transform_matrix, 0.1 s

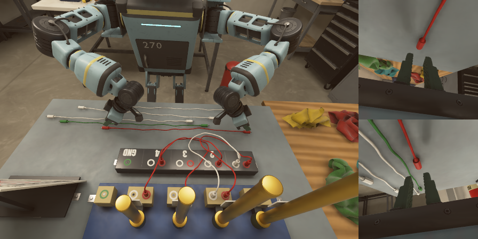R 488 -211 56, -2 -63 -77, 100 -1 -1, 20. L 486 392 56, -1 65 -76, -100 -2 0, 20. Base. Camera 919 74 593, -64 3 -76, -1 100 5
right matrix: 0.006 1.000 -0.016 0.488 0.775 -0.015 -0.632 -0.211 -0.632 -0.009 -0.775 0.056; gripper: 0.020
left matrix: 0.010 -1.000 -0.013 0.486 -0.760 -0.016 0.649 0.392 -0.649 0.004 -0.760 0.056; gripper: 0.020
base: 0.000 0.000 0.000

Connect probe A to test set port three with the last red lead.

right matrix: 0.006 1.000 -0.016 0.489 0.775 -0.015 -0.632 -0.217 -0.632 -0.009 -0.775 0.047
left matrix: 0.003 -1.000 -0.008 0.485 -0.760 -0.007 0.649 0.396 -0.649 0.004 -0.760 0.047
